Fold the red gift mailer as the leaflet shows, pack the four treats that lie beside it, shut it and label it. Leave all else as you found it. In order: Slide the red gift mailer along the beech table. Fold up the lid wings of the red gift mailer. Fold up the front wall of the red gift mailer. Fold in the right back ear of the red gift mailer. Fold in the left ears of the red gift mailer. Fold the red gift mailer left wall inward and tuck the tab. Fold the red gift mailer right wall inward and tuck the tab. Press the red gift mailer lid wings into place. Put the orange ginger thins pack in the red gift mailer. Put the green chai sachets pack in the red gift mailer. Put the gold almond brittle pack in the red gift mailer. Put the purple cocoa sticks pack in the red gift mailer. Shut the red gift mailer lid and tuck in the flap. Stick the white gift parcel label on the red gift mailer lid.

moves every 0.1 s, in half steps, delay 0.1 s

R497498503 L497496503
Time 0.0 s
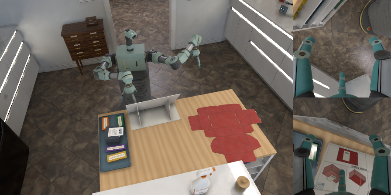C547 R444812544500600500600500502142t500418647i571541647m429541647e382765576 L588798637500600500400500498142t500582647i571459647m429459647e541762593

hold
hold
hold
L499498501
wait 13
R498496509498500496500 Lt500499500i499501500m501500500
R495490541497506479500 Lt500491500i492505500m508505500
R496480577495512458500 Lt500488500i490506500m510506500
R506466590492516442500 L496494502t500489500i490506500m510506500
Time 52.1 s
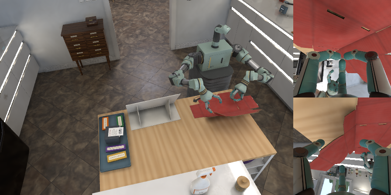C547 R604801502554583485546486588100t500442647i550529646m450529646e538782565 L656827539442567454580537453010t500513633i511494632m489494632e745820596

B475501500
B471502500
B478501501
hold
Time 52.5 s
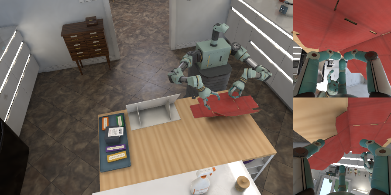C547 R602800513554583485545486588100t500442647i550529646m450529646e537782573 L655827549442567453580537453010t500513633i511494632m489494633e744820604

hold
hold
hold
hold
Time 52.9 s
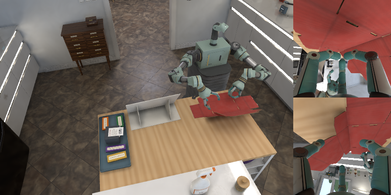C547 R603802511554583486545485588100t500442647i550529646m450529646e538782575 L655828548442567454580538454010t500513633i511494632m489494633e744820607

hold
hold
hold
hold
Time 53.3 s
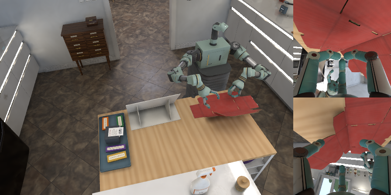C547 R602800513554583485545486588100t500442647i550529646m450529646e537782575 L655827550442567453580537453010t500513633i511494632m489494633e744820607

hold
hold
hold
R490502547501512514500t500508500i493496500m508496500 L502500494502516486500
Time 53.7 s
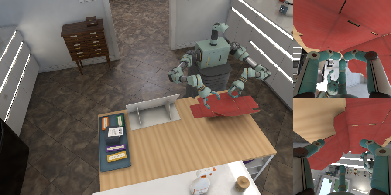C547 R603801513554583485545486588100t500442647i550529646m450529646e537782575 L655827549442567454580537453010t500513633i511494632m489494633e744820607

R480510589500526527500t500512500i489494500m511494500 L505506483505534470500
R487518627501534538500i489494500m511494500 L504508474506548457500
R506526641501536538500t500507500i490494495m510494495 L503508473507554453500
R543534636502532534500t500509494i490494490m510494490 L504510471507556450500
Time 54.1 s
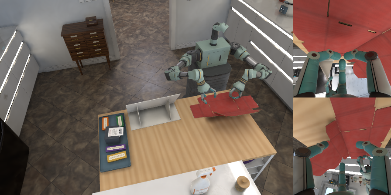C547 R600803526539590479558493581077t500453647i540523646m460523646e530781580 L655829546447577466576526440010t500513633i511494632m489494633e742813603

R576540623502526528500t500511490i490494488m510494488 L504510469508558448500
R602544608501520523500t500511488i496497494m504497494 L504512469508558448500
R617542598501514517500t500505494i497498496m502498496 L502510470508558448500
R621542593502512513500 L503510473507558450500
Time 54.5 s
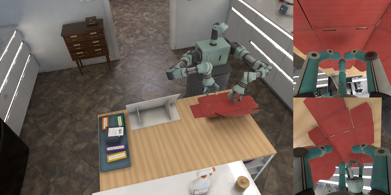C547 R611810546521594475570504571052t500466636i530517635m471517635e534779578 L656832542463592485557510418010t500513633i511494632m489494633e732797595

R622542592502510513500 L503510473507558450500
R623542590502510513500t500501499 L503516473505556451500
R623542590501510511500t500501502i497498499m504498499 L501524474506552454500
R622548586501512511500t500498502i500501500m500501500 L502538483504538466500
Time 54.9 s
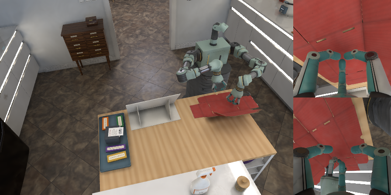C547 R631817560512596474574509567050t500466635i528516634m471516634e554777568 L657835537488599498529501404010t500513633i511494632m489494633e716783589

R614556582502510510500t500501499i500501500m500501500 L502550491
R589564562503508508500t500501497i502501500 L503552500499508492500
R559570539505504507500 L503546503
R529574515504502504500i501500500 L499538504
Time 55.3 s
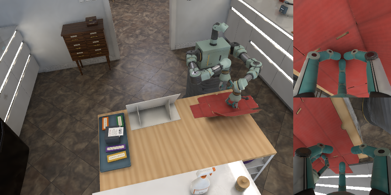C547 R648827573505597475577513562049t500467635i528516634m472517634e580779562 L658843535500600500516500401010t500513633i511494632m489494633e707782586

R510576504504502501500 L497532503
R501558499504500498500 L497530503
R500534497 Lm499499502
R500512497 L500528503
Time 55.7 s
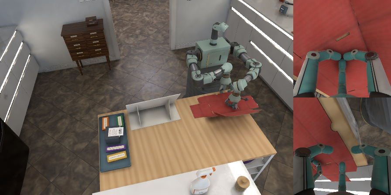C547 R651839574503597477578512562049t500467634i529516634m472517634e585787561 L658845535500600499516499401009t500512631i511494630m490494631e707784586

L500528503t500501503i501499503
Li501498504m498499504
Lt500502504
hold
Li502498505m498499505
R498498496 Lt500503505m497499505
Li502498506
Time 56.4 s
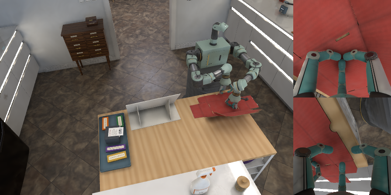C547 R651840574504597478577511562049t500467634i529516634m472517634e584789561 L658845535499600499516499401008t500512631i511494631m490494631e707784586

Lm497499505
R499500499 Lt500504505
Lm496499505
Li503497506
Lt500505505m496498505
R500502497 Lm495498505
R501514493500502500500 Li504496506
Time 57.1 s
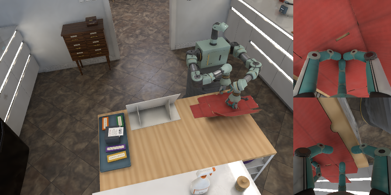C547 R650840573504597478577511562049t500467634i529516634m472517634e584789561 L658845535500600499516499401008t500512632i510494632m490494632e706784586

R502524486
R503522479 Lt500506505
R504512471 Li505496506m494498505
R504502471 Li505495506
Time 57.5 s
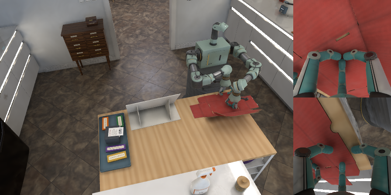C547 R651843572504597477578511562049t500467634i529516634m472517634e583791561 L658845535500600499516499401008t500512632i510494632m490494632e706784586

R503500473 Lm494497505
R503498481
R502496486 Lt500507505
R501492490i495497500 Li506494506m493497506
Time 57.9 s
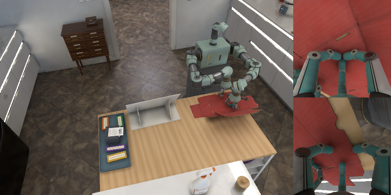C547 R651843568503598478578511562053t500467634i533519634m472517634e583791561 L658845535500600499516499401008t500512632i510495632m490494632e706784586

R501488493i493496500
R501486493i492495499
R501482493i490494498 Lm493496506
R501478490i489493497 Lt500508506i507493507m492496506
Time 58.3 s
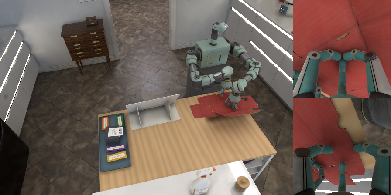C547 R651841567503598478578511562054t500467634i534520636m472517634e583790561 L658845535500600499516499401008t500512632i510495632m490494632e706784586

R502476489i488493496
R502474489i487492495
R502474489i486491495
R502470486i485490494 Li508492507m491495506
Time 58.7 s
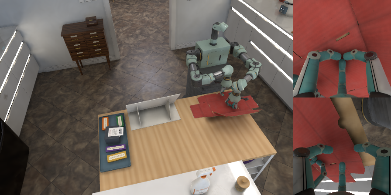C547 R651838567503598478578511562054t500467634i535520636m472517634e583788561 L658845535500600499516499401008t500512632i510495632m490494632e706784586

R503468484i484490493
R503464481i488493494 Lt500509506
R501468487i503502501 Li508492507
R501476490i507505503
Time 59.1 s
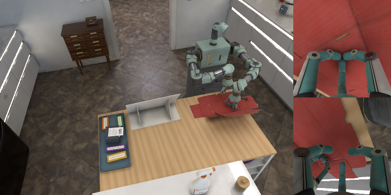C547 R652834565504597478578511562043t500467634i521511630m472517634e582784561 L658845535500600499516499401008t500512632i510494632m490494632e706784586

Ri507505503 Li509492507m490495507
Ri504503502 Lt500510506
hold
Li509492508
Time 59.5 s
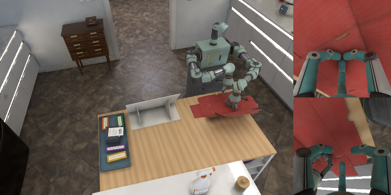C547 R652831563504597477578511562049t500467634i528516633m472517634e582782562 L658845535500600499516499401009t500513632i511494632m490494632e706784586

R499500501 Lt500510507i509491508
R496508526 Lm489495508
R491520559 Li510491508
R491538567501500501500
R492554549 Lm488495508
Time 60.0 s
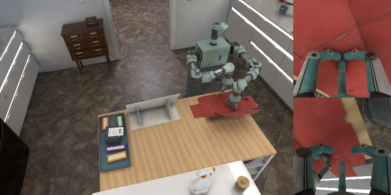C547 R651832567504597477578511562049t500467634i528517634m472517634e583783562 L658845535500600499516499401009t500513632i511494632m490494632e706784586

R497548521
R498532506 Li510491509
Li511491509
Lm487495508
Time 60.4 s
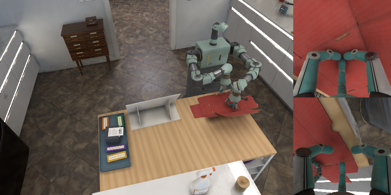C547 R650839573503597478578512562049t500467634i528517634m472517634e584789561 L658845535500600499516499401009t500513632i511494632m490494632e706784586

hold
Li511490509
R501502499 Lt500509507
R501514493 Lm487495508
R501524487 Li512490509m486495508
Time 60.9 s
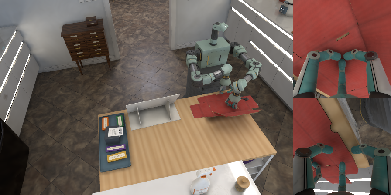C547 R650840573503597478578512562049t500467634i528517634m472517634e584789561 L658845535500600499516499401009t500513632i511494632m490494632e706784586

R503520479
R504510471 Lm486495509
R504502469
R504500471
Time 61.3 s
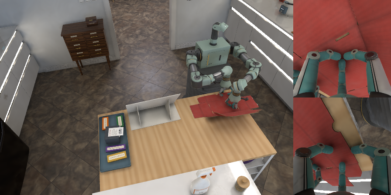C547 R651843570503598478578511562049t500467634i528517634m472517634e583791561 L658845535500600499516499401010t500513632i511494632m489493632e706784586

R503498479499500499500 Li513490510
R503498484
R502494489i495496500
R501490490i493495499 Lt500508506
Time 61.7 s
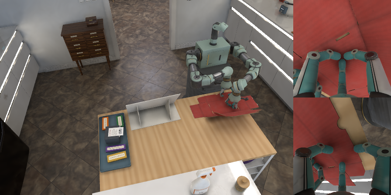C547 R651842567503598479578511562054t500467634i535520634m472517634e583791561 L658844535500600499516499401010t500513633i511494633m489494633e706784586

R501488490i491494498
R499484492i489493497
R501480490i487492496
R502476489i486491496
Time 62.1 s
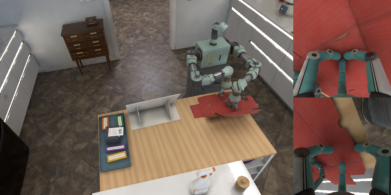C547 R651841567503598478578511562055t500467634i536521636m472517634e582790561 L658844535500600499516499401010t500513633i511494633m489494633e706784586

R502474486i485490495 Lt500508505
R502474486i483489494 Li513489509
R502472486i482488493 Lt500507505
R503468484i481487492 Lm486494508
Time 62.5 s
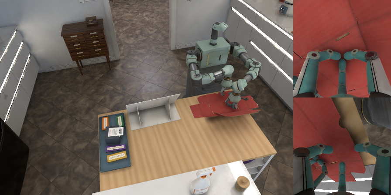C547 R651837566503598479578511562055t500467634i536521636m472517634e582787561 L658844535500600499516499401011t500514633i511494632m489494633e706784586

R503464479i480487491
R504466477i479486490
Ri479487490 Lt500506505
R502490483i480487491
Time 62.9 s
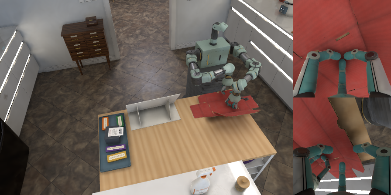C547 R652832565503598479578511562052t500467634i531518634m472517634e582783562 L658844535500600499516499401011t500514633i511494633m488494633e706784586

Ri482489492 Li514489509m487494508
R501502487i486491495
Ri491494499 Lt500505504
Ri496497503
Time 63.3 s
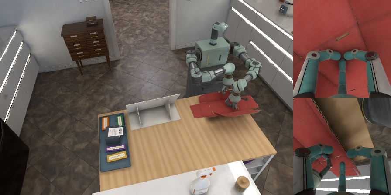C547 R652830564503598478578511562041t500467634i517509625m472517634e582782562 L658844535500600499516499401011t500514633i511493633m488494633e706784586

Ri500500506 Lm487494508
R493508507494500498500i504502508
R481510534488500492500i507504509
R476530545485502490500i509505509
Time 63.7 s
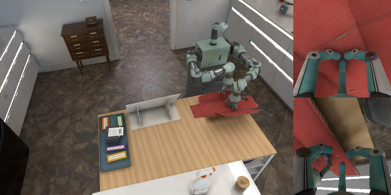C547 R652830565504597477578511562041t500467634i518511628m472517634e582782562 L658844535499600499516499401011t500514633i511493633m488494633e706784586

R478560540488502489500i508503507 Lt500504503
R491566510494500492500i506504502 Li514490509
R502550470498500493500i504503499
R504514447497500492500 Li514491509
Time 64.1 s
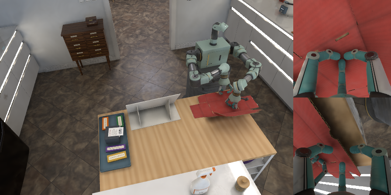C547 R649839570509595471579511561048t500467634i527515636m472517634e579788561 L658844535500600499516499401011t500514633i511493632m489493633e706784586

R497484452495500490500
R488464465492500488500
R478456470490502484500
R470454468493502481500 Lt500503503
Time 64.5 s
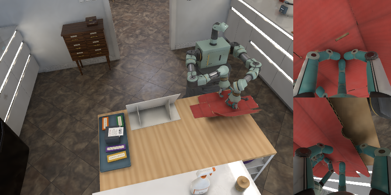C547 R648837562515594468579508560050t500467634i529518634m472517634e574790562 L658844535499600499516499401011t500514633i511493632m489493633e706784586

R462458461496502478500i499498499 Li514492510
R455464455501500477500
R447472448506498476500i497496498 Lm487495509
R441480443510498477500i495494497
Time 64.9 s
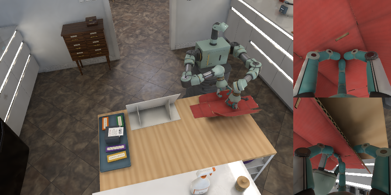C547 R643831556526591466580499560053t500467634i533520635m472517634e562791564 L658844535499600499516499401011t500514633i511493633m488493633e706784586

R438486440513498477500i494493497 Lm487496508
R439494439516496479500i493492497 Lt500502502
R442502438519494482500i492492497
R451508441523492486500i492492496
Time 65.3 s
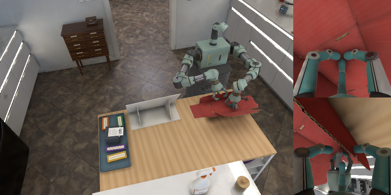C547 R633829547538589473578485560052t500467634i532519635m472517634e547797570 L658844535500600499516499401011t500514633i511493633m489493633e706784586

R465514445526490488500i493492496 Li514493509m488496508
R479518452528488490500i494493497 Li514493510
R489524458528486490500i494494498 Lt500501502
R494524465525488493500
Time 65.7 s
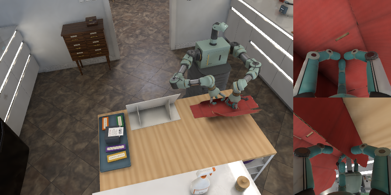C547 R628831539545589489573470561049t500467634i528516633m472517634e541801573 L658844535500600499516499401011t500514633i511493633m489493633e706784586

R498522472520490496500i496495499
R494508489507494501500
R484490512490498505500i498496500 Lt500501501
R471478530476500509500i498495500 Lm488497508
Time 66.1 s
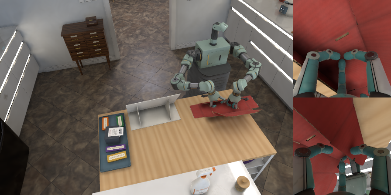C547 R627833536547588500569463562048t500467634i526516633m472517634e543802572 L658844535500600499516499401011t500514633i511493633m489493633e706784586

R463474545470498513500i500497500
R456478549468494515500i501498500 Li514494509
R452486551469488518500i502499500 Lt500500501
R444498552473486519500i502500500 Li514494510
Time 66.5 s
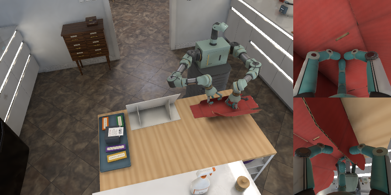C547 R620829542541590486570479568047t500467634i526513633m472517634e536799576 L658844535500600499516499401011t500514633i511493633m489493633e706784586

R434508551477486517500i502501501
R440512541482488514500
R461508527i501502501 Lt500500501
Ri501502500
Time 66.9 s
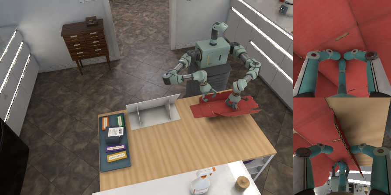C547 R609830550535591476566494575048t500467634i528514634m472517634e526797583 L658844535500600499516499401011t500513633i512493633m489493633e706784586

hold
R503500500i500502500 Lt500500501
Ri500501500
hold
hold
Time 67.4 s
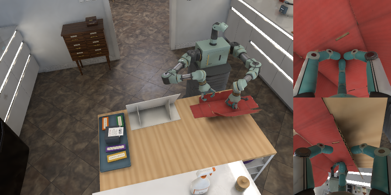C547 R608831551534591476566496575049t500467634i528516634m472517634e524797584 L658844535500600499516499401010t500513633i512493633m489493633e706784586

Lt500499501
R503500500
hold
Lm487497509
Li513494510
Lt500501501
Lm487497508
R499500499
R481510491497496503500
R459520486496492507500 L502532504500500500500t500502500
R443524479496488510500 L502532504499500499500m486496508
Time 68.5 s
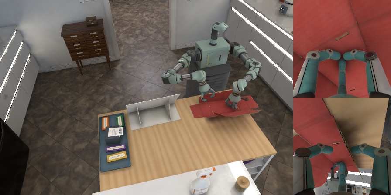C547 R607832550533591476565497576049t500467634i528516634m472517634e524797584 L658844535500600499516499401010t500512633i512494633m489494633e706784586

R443518477498486511500
R464504468503484508500 L500532503497500500500
R488490460509482502500 L500532503497500500500t500499500
R514480451514478499500 L500530503497500500500t500499500
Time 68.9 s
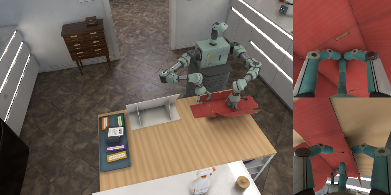C547 R599834546531593478558500581049t500467634i529517634m472517634e520797589 L658844535500600498516498401011t500514633i512494633m489494633e707784586

R528476447515474498500 L502530504499500499500m486495508
R542476452514468496500 L501530501499500499500
R553476458511464494500 L501530501496500499500
R563478471508462491500
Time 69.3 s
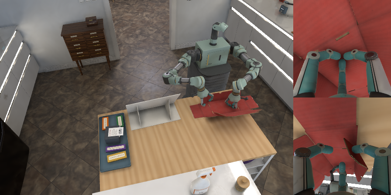C547 R603831538535593491545492589051t500467634i530517634m472517634e526795583 L658844535501600496516496401010t500513632i512494633m489494633e707784586

R567482479508464488500i497499499
R567486490505466486500i497499499 L500530503497500500500
R557492499505470486500i496499499
R519498503502482491500 L500530503496502499500m486495508
